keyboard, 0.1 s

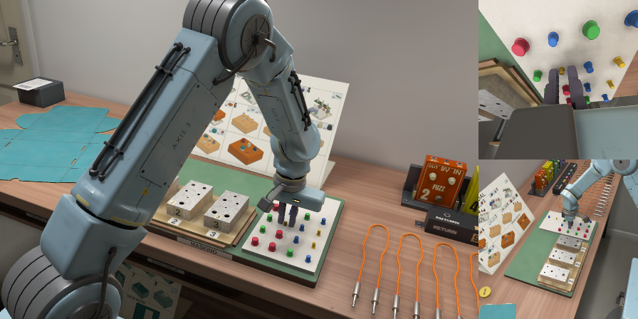R 135 535 730, 0 100 1, 92 0 -40, 14. Base. Camera 1441, 3 47 88, 100 -6 0

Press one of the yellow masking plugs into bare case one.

> x14
